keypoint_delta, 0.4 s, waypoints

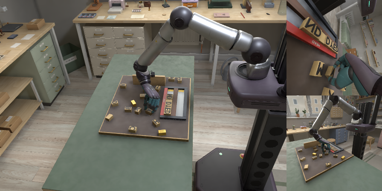R -25 856 967, -30 87 -40, 79 0 -61, 18, tips 15 24 124, 15 70 125, 7 44 71, -10 40 63, -21 39 57. Base. Camera 901, -4 62 79, 100 7 0

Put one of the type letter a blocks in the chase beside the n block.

R501482500511500491487500509t501515497i502486497m500500496r500500496l500500497 B500500500
